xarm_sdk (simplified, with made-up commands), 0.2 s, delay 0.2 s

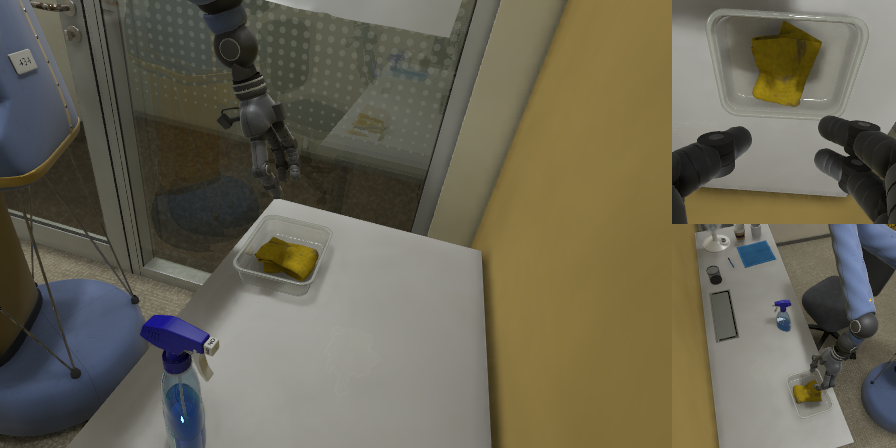R 696 -325 215, 35 -14 -93, 39 92 0, 54, tips 0 -39 176, 15 38 178, -15 38 178. Camera 618 -1084 627, 22 80 -55, 98 -18 13
arm.set_servo_cartesian([695.7, -324.8, 215.2, 179.7, 22.2, 157.0])
arm.set_gripper_position(302)
arm.move_thumb(0.0, -38.8, 176.1)
arm.move_index(15.2, 37.8, 177.9)
arm.move_middle(-15.2, 37.9, 177.6)

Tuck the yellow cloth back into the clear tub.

finish()
